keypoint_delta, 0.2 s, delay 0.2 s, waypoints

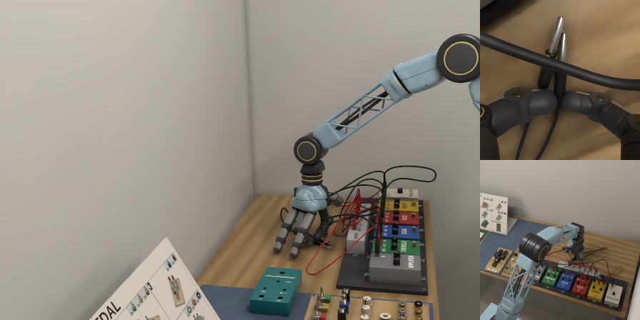R 176 714 1634, -1 100 -4, -73 -3 -68, 5, tips 0 -16 158, 30 117 163, 0 13 161, -30 117 163. Base. Camera 722, -1 27 96, 100 5 0

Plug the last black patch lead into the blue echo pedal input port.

R499495501496500496504500502t500506496i500487509m500490494r500487509 B499500500
